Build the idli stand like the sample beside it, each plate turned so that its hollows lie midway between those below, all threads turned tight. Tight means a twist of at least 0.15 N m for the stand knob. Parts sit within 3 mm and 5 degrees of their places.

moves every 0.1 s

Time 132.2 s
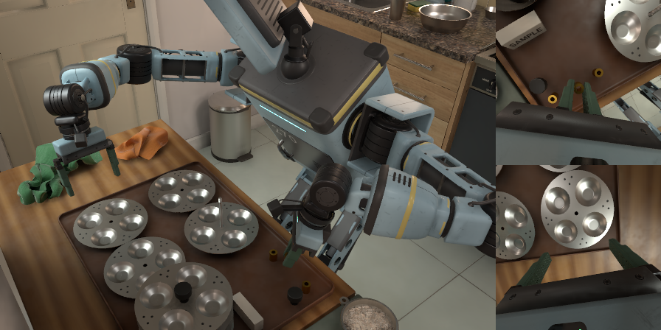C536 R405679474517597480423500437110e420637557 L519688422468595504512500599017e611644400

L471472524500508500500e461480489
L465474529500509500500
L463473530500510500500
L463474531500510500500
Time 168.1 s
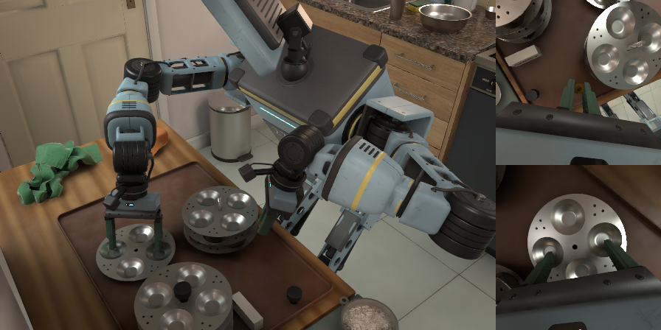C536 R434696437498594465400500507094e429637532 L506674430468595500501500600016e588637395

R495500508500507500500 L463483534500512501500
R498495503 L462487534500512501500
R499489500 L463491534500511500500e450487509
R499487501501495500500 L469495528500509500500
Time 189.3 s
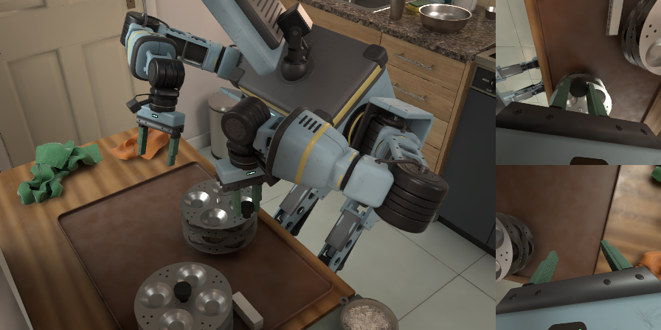C536 R441671489483594471414500551082e422621577 L496663434500600500407500463030e564625399

L466497541500498501500
L470500537500498501500e462488518
L477500529
L486500517501499500500
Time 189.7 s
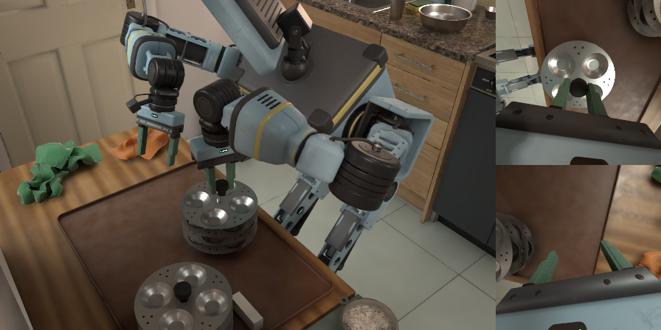C536 R441671489483594471414500551082e422621577 L484663450500600500408500460030e547620407

L494500506
hold
L500500500500500501500
hold
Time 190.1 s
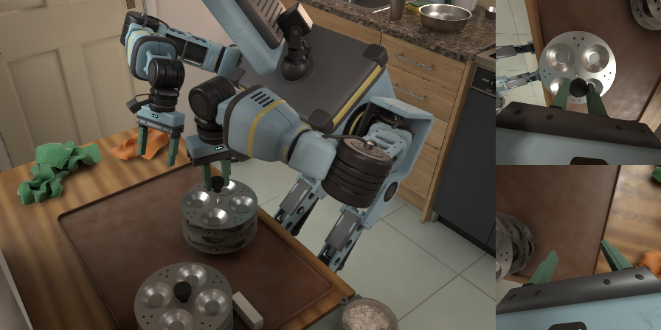C536 R441671489483594471414500551082e422621577 L482663452500600501409500459030e545620408

hold
hold
hold
L501504500
L501508500
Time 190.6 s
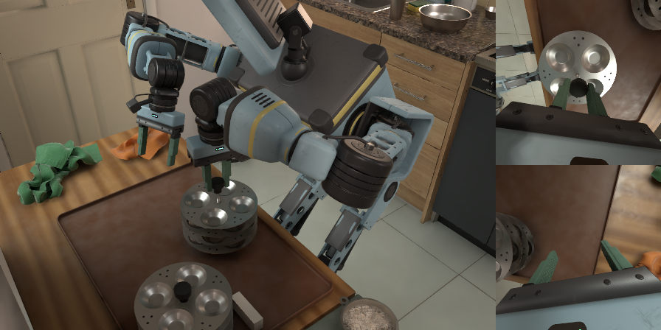C536 R441671489483594471414500551082e422621577 L482664452499600501409500460030e545620407

L501511501
L502512501
L501510500
L500508500
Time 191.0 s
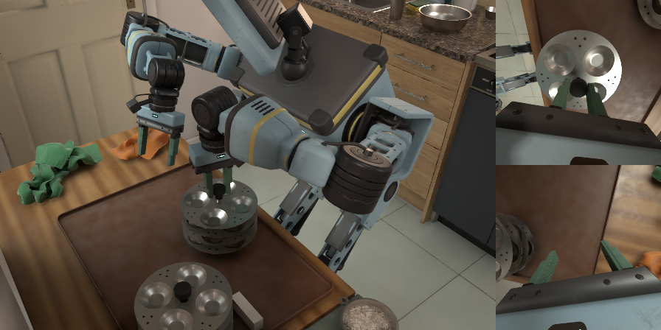C536 R441671489483594471414500551082e422621577 L483669452499600501409500460030e545623406

L500508500
L500508500
L500506500
L501505500
L501506500
hold
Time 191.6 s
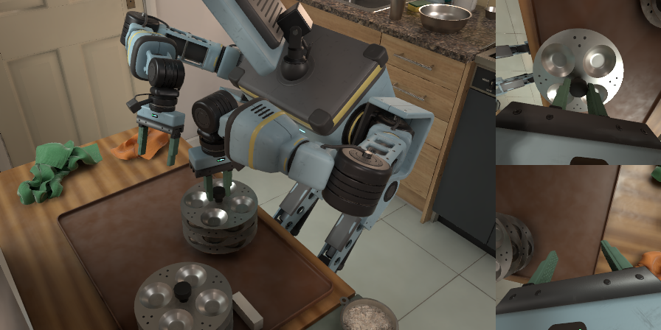C536 R441671489483594471414500551082e422621577 L483670452499600501409499460030e545624406

hold
L501506500500508499500
L501506499500518499500
L501506499500533500500
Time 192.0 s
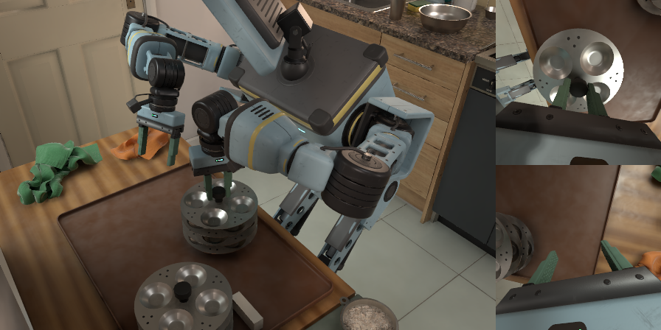C536 R441671489483594471414500551082e422621577 L483670452499600501402499478030e545625406

L500506499499547500500
L500506499499553500500
L500506499499554500500e498510498
L500506499499554500500e497509499
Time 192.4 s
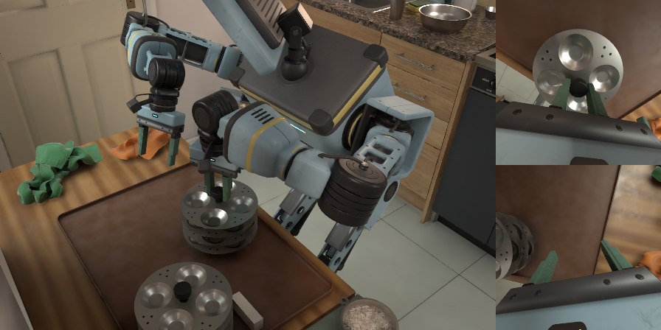C536 R441671489483594471414500551082e422621577 L483670452499600500416499554030e544629405

L500506499500554500500e498511498
L499506499500554500500e497510499
L499506500500554500500
L499506500500555500500
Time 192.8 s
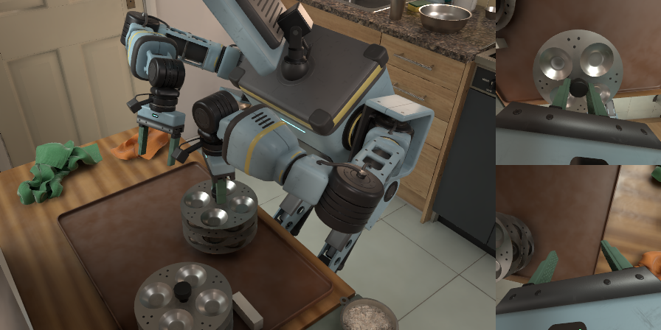C536 R441671489483594471414500551082e422621577 L483670452499600500481499598030e543632405

L499506500500555500500
L499506500500554500500
L499506500500554501500e500506499
L499506501500555501500e503497499
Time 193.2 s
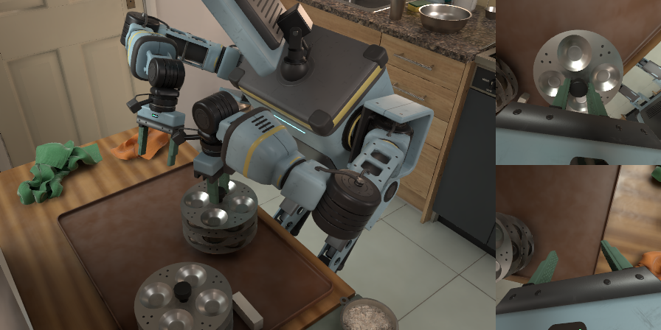C536 R441671489483594471414500551082e422621577 L483671452499600501559500581030e542635404

L499506501499555500500e500499500
L499506501499555500500e499506499
L499506501500555500500e499507499
L499506502500554500500e500500500
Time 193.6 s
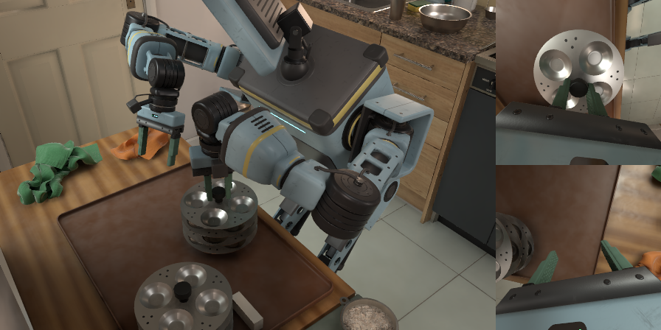C536 R441671489483594471414500551082e422621577 L483671452500600500599500511030e542635405

L500506502500554501500e500501500
L500506502500555501500e500505499
L500506502500555500500e499507499
L501506502500555500500e500501500
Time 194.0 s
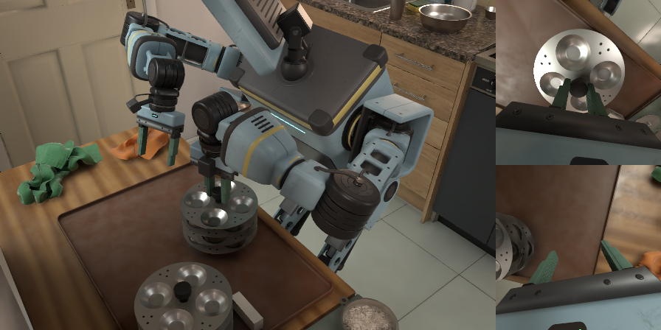C536 R441671489483594471414500551082e422621577 L483671452499600500576501435030e542635405

L501506501500555500500e500501500
L501506501500555499500e498505500
L501506501500554499500e498505500
L501506501500554500500e501498500
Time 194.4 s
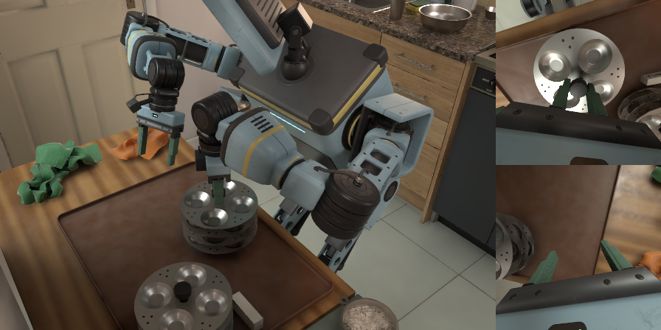C536 R441671489483594471414500551082e422621577 L482671452499600501515501401030e542635405

L502506501499552500500e501498500
L502503500499540500500
L502501500500525499500
L501500500500512499500
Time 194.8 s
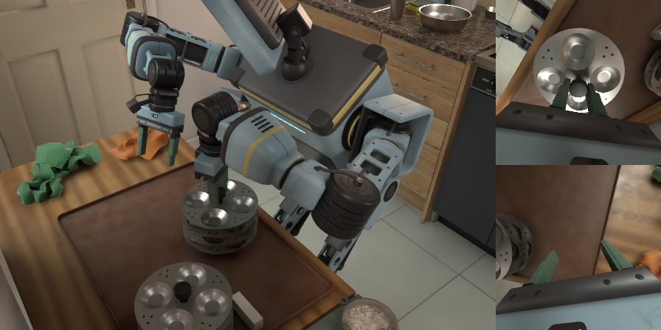C536 R441671489483594471414500551082e422621577 L483671452499600501455501411030e542635405

L501500500499504499511
hold
hold
hold
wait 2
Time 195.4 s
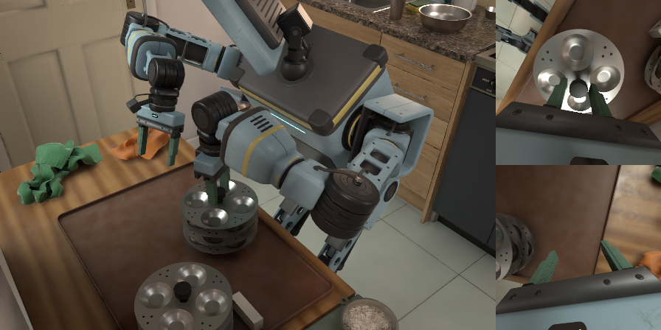C536 R441671489483594471414500551082e422621577 L483671452500600500454500411041e541635405

L500500500500479500500
L500500500501457500500
L500500500501449500500e504491500
L500500500500449500500
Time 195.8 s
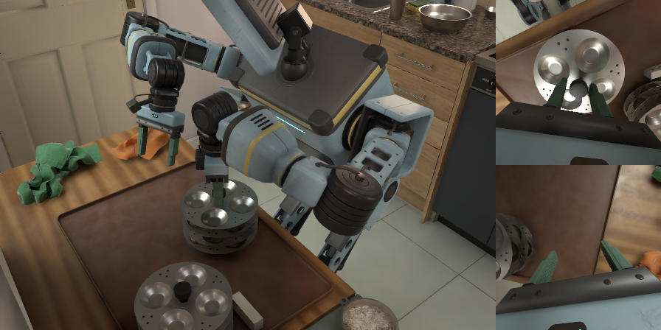C536 R441671489483594471414500551082e422621577 L483671452499600501513501401041e542633405

L500500500500449500500
L500500500500449500500
L500500500501449500500e503491501
L500500500501449500500
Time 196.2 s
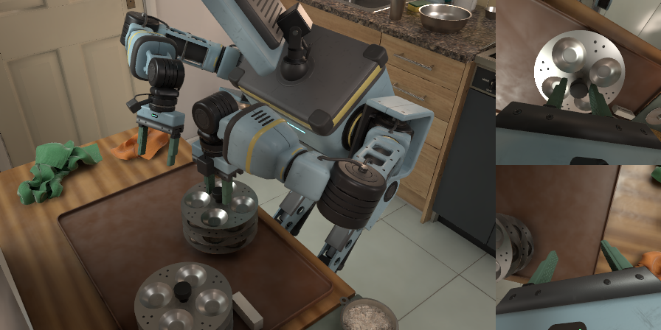C536 R441671489483594471414500551082e422621577 L483671452499600501573501432041e544629405

L500500500501449499500
L500500500500449499500e503489502
L500500500500449500500
L500500501500449500500
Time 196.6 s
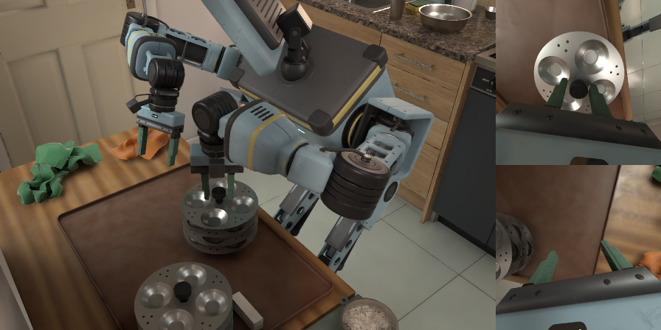C536 R441671489483594471414500551082e422621577 L483671452499600500599501513041e545625406

L500500500501449500500e503488503
L499500500501449500500
L500499500500449500500
L500500500500450499500
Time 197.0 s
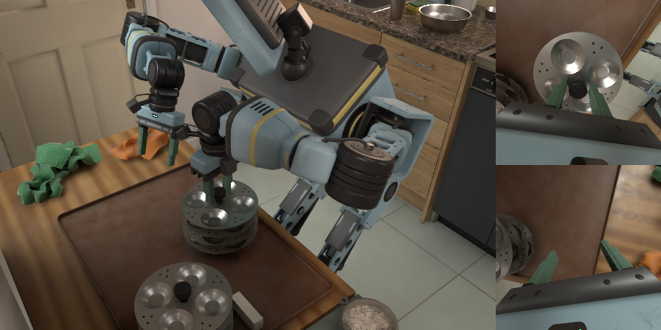C536 R441671489483594471414500551082e422621577 L483671452499600500562500579041e546621407

L500500500501449499500e503488504
L500500500500449500500
L500500500500449500500
L500500501500449500500
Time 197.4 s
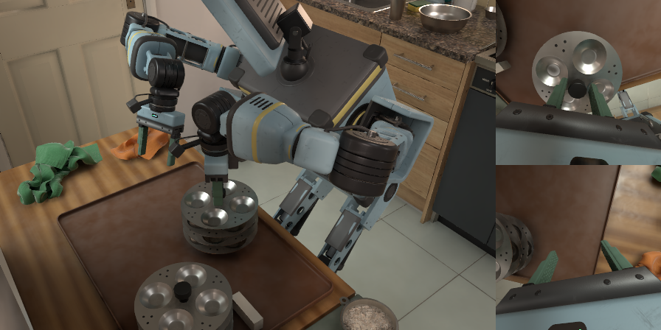C536 R441671489483594471414500551082e422621577 L483671452499600500488499599041e547616408

L500500500500449500500e503486506
L500499500501449500500
L500499500501449500500e501497501
L500500500500449499500
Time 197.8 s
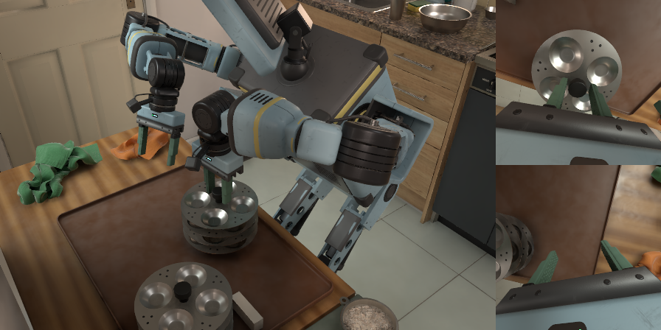C536 R441671489483594471414500551082e422621577 L483671452499600501422499562041e549612410

L500501500500449499500e499499501
L500500501500453500500e499503499
L500500500500471500500
L500500499500490500500
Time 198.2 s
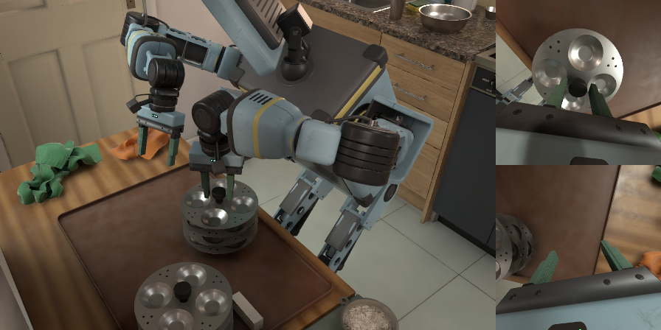C536 R441671489483594471414500551082e422621577 L483671452499600500401499512041e548612410

L500500500
hold
L500500500500501500460
hold
L500500500
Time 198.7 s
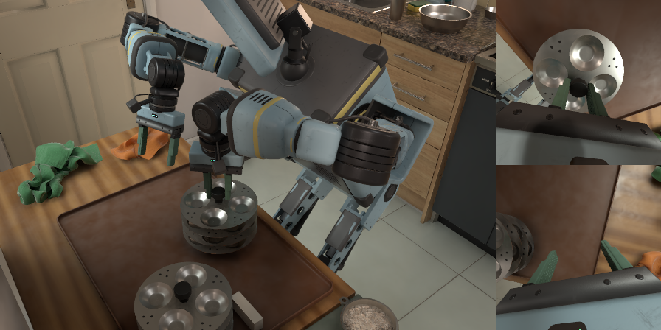C536 R441671489483594471414500551082e422621577 L483671452499600500401499512030e548612410

hold
L500500500500501500500
L500503500500507500500
L500505500500517500500
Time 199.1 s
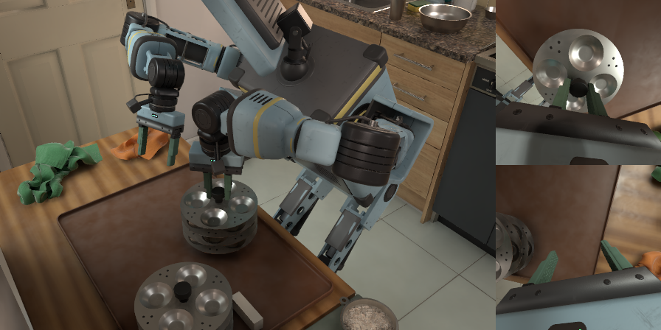C536 R441671489483594471414500551082e422621577 L483671452499600500401499516030e548612410

L500505500500533500500
L500506500500546500500
L499506500500552500500e497513495
L499506500500554500500e498512495
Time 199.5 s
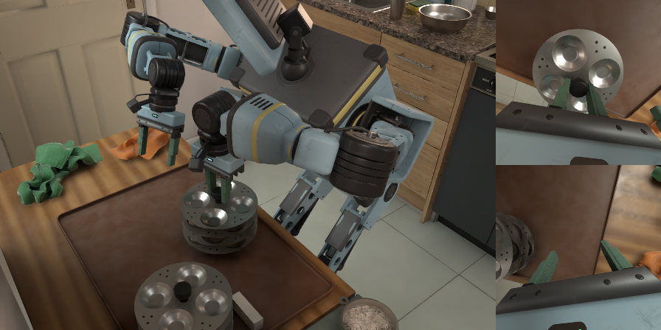C536 R441671489483594471414500551082e422621577 L483671452500600500429500571030e547617408

L499506500500554500500e496513496
L499506500500553500500e496514496
L499506500500553501500e497514496
L499506501500554501500e496513497
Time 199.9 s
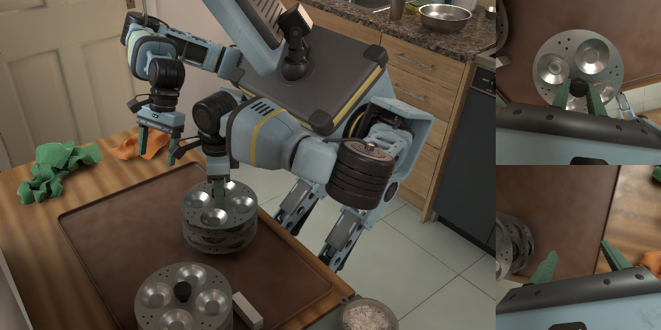C536 R441671489483594471414500551082e422621577 L483671452499600500502500600030e546621407

L499506501500554500500e496513497
L499506501500554500500e496513497
L499506501500553500500e496514497
L499506501500553500500e496512498
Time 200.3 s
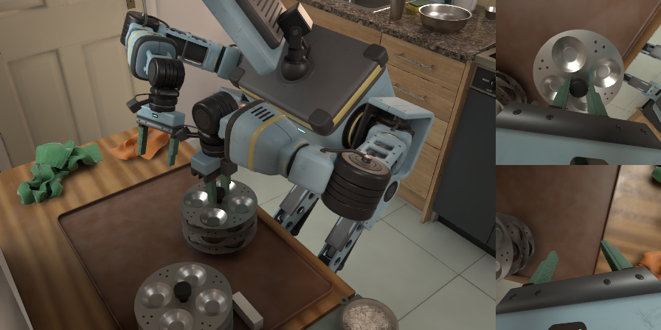C536 R441671489483594471414500551082e422621577 L483671452499600500574500568030e545626405

L500506501500554500500
L500506502500554500500
L500506502500554500500
L500506502500554500500e498511498
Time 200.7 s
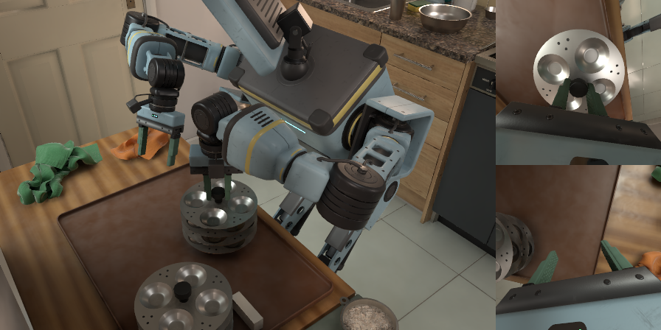C536 R441671489483594471414500551082e422621577 L483671452499600500600501493030e543631405

L501506501500554500500e499510498
L501506501500553500500e499510498
L501506501500553500500e497511499
L502506501500554500500e500504499
